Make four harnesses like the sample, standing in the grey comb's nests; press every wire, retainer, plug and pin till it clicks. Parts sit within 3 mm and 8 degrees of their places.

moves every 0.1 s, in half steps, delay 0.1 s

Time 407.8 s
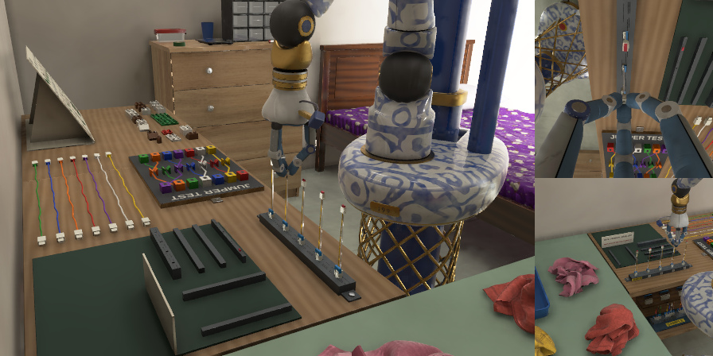C520 R510568458498600506400498504000t500491647i508506647m495503646e563452487

hold
R502502500505500503500
R501502498509500504500
hold
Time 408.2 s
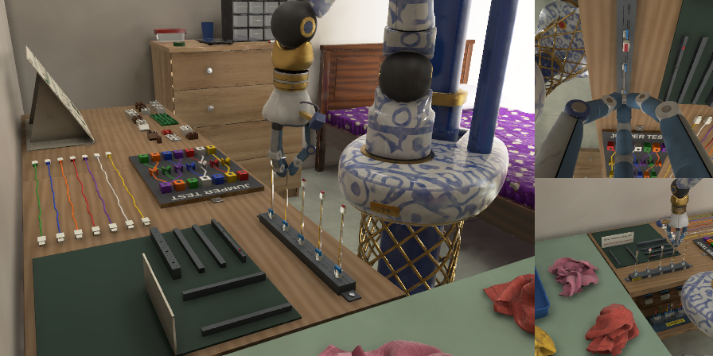C520 R511568458497600508400497504000t500491647i507506647m495503646e563452486

R500502500502500501500
hold
R500502500
hold
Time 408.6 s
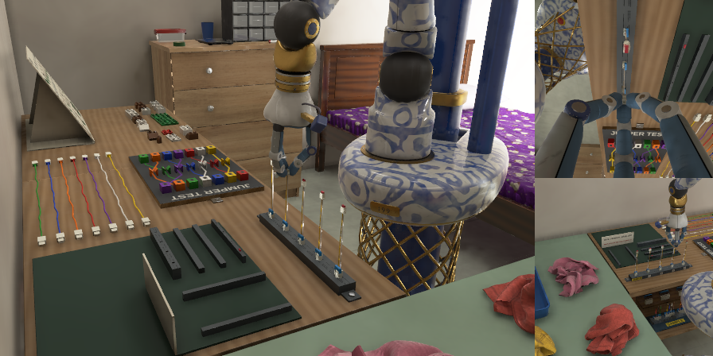C520 R511568458496599510400496504000t500491647i507506647m495503646e563452485

R500502498505500503500
R501502498509500504500
R500504498509500504500
R500502500
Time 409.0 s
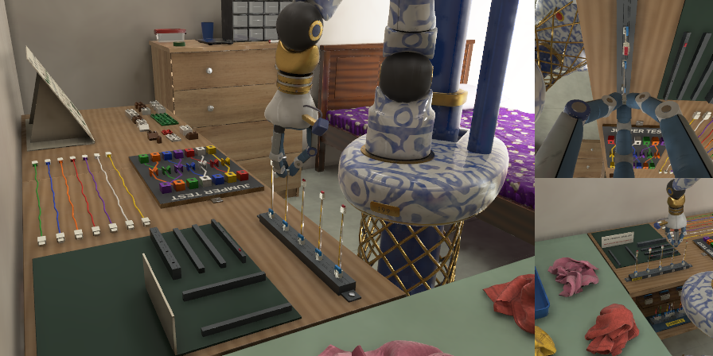C520 R511568457494599514400494504000t500491647i507506647m495503646e564452484

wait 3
Rt500504498i496495497
Rt500501499i499498499m500499500
Rt500499500i501500500m499500500
Rt500499500i501501500m499501500
Rt500498500i502501500m498502500
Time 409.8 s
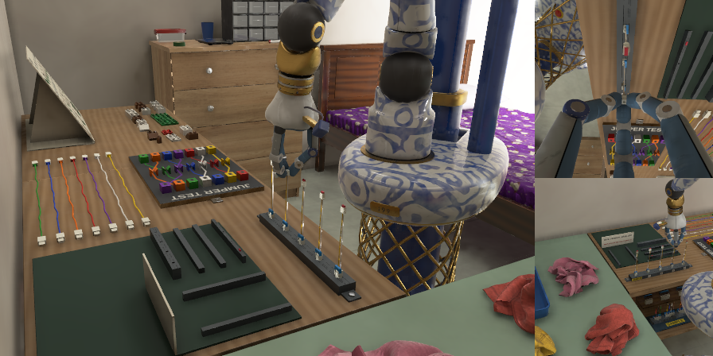C520 R511568458494599515400493504002t500489647i508506647m495503646e564452483

Rt500497500i502501500m497502500
Rt500494500i505502500m494503500
Rt500496500i504501500m494503501
Rt500498500
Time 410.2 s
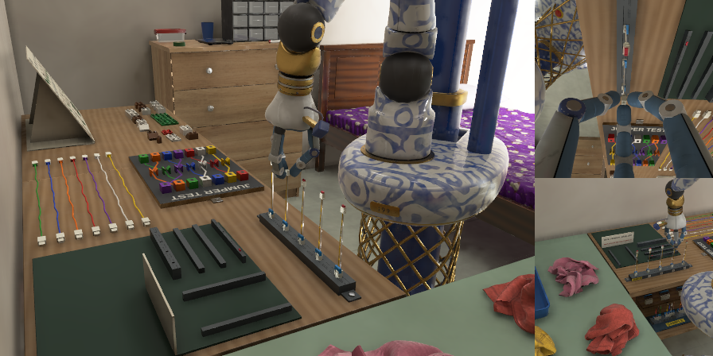C520 R511568458494599515400493504010t500485647i511508647m491505646e564452483

hold
hold
Rm499501500
hold
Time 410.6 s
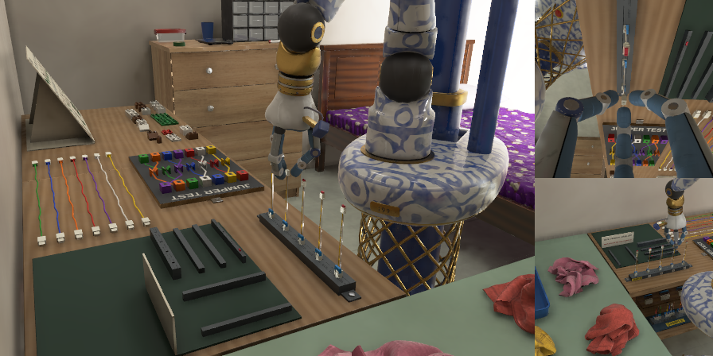C520 R511568458494599515400493504015t500484647i513508647m488507646e564452483

hold
hold
hold
hold
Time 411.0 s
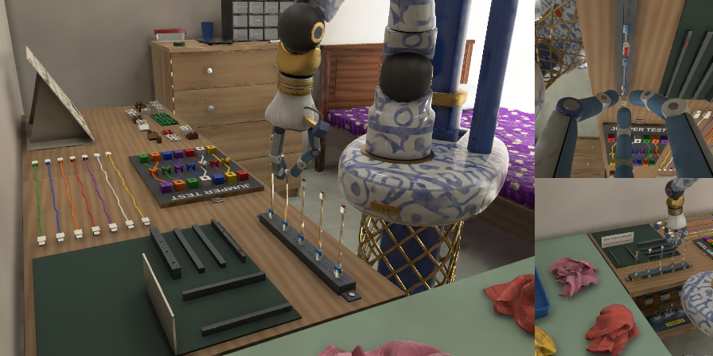C520 R511568458494599515400493504015t500484647i513508647m487508646e564452483

hold
hold
hold
R498480499498508500500t500496500i504502499m496502500
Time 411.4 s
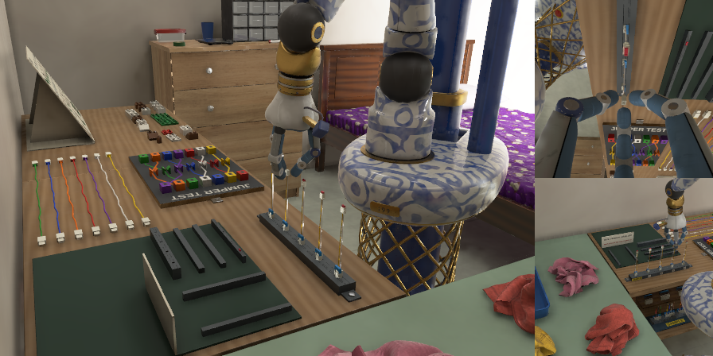C520 R511568458494599515400493504015t500484647i513508647m487508646e564452483

R495464497498518500500t500492500i508504499m492504500
R492466494496532501500
R489478488496544501500
R487484487494550501500
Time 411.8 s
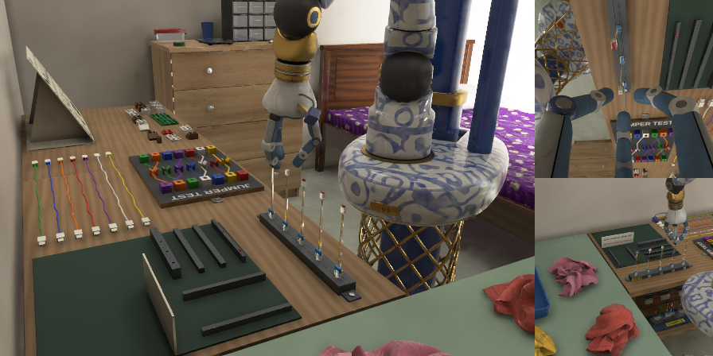C520 R510563456496599514402493521030t500477647i520512646m480511646e564452486

R487484489495552503500
R487484489495552503500
R489484486496550501500
R489486488496546501500
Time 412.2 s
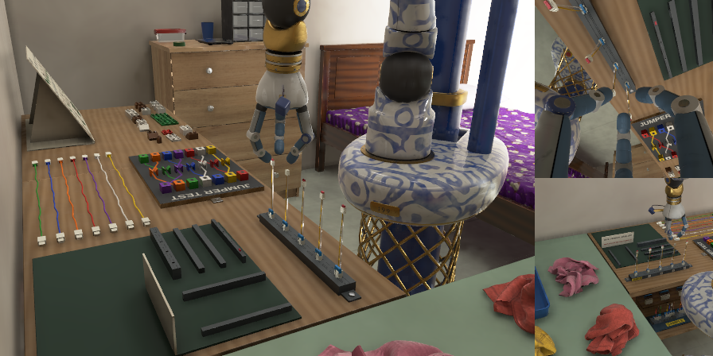C520 R507559454499599511417493556032t500476647i521512646m479512646e564452485

R492488492496538501500
R495494495496522501500
R498498499498508500500
hold
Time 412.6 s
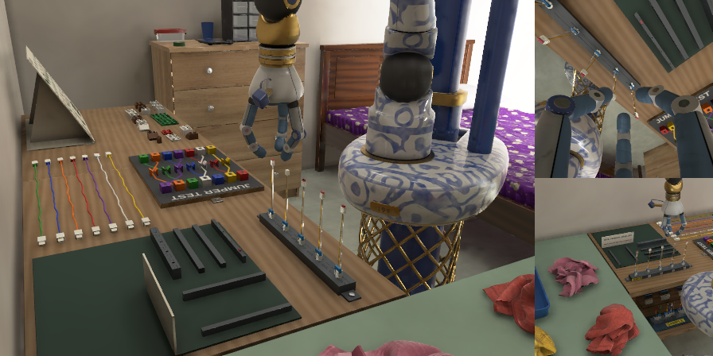C520 R505557452500600509432494573032t500476647i521512646m479512646e563452484

hold
Rt500499500
Rt500491503i507504503m493504503
Rt500473505i523513505m477514505
Rt500455503i539523503m460523503
Rt500455498i542524498m458525498
